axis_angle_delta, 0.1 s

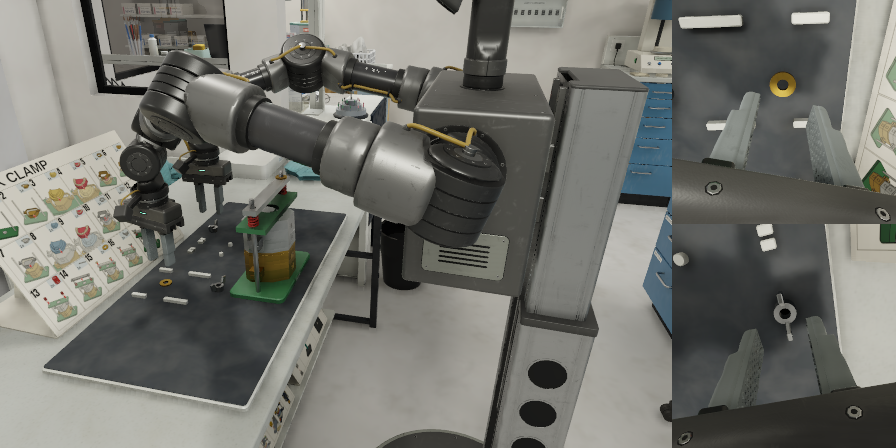R 661 -160 896, 0 0 -100, 100 6 0, 35. L 634 89 897, 0 0 -100, 98 -20 0, 37. Base. Camera 46 827 1386, 26 -87 -43, -96 -28 0

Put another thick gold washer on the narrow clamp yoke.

right position: 0.0 0.0 0.0
left position: -0.1 0.0 -0.7
base: 0.0 0.0 0.0
